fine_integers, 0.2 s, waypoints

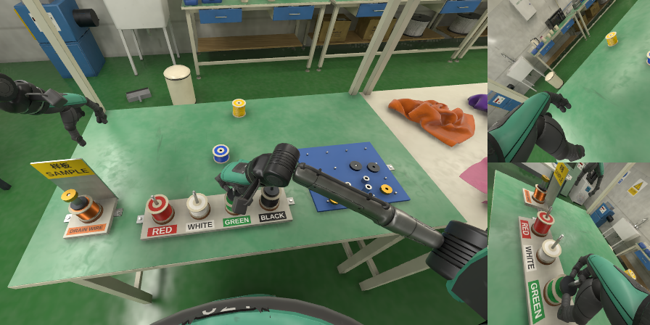R 385 -28 71, -1 0 -100, 71 71 0, 20, tips 17 23 107, 17 70 108, 6 45 63, -10 43 56, -22 42 51. L 585 344 169, 1 0 -100, -96 29 -1, 74, tips 15 -2 125, 23 -91 125, 7 -91 125, -10 -40 66, -22 -39 59. Base. Head -8 49. Camera 96 -10 569, 62 -9 -78, -13 -99 1
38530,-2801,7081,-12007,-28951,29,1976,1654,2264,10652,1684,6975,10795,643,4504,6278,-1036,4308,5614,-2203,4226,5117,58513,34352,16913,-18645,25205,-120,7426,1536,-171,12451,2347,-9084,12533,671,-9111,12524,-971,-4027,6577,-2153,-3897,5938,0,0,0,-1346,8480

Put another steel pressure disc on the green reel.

38449,-2786,5849,-11968,-28987,46,466,1617,2946,10367,1798,6035,10440,644,4454,6309,-1050,4339,5600,-2154,4185,5128,58504,34340,16935,-18644,25204,-118,7386,1542,-241,12452,2344,-9102,12531,668,-9129,12525,-976,-4024,6586,-2136,-3909,5928,-14,-5,0,-1369,8464
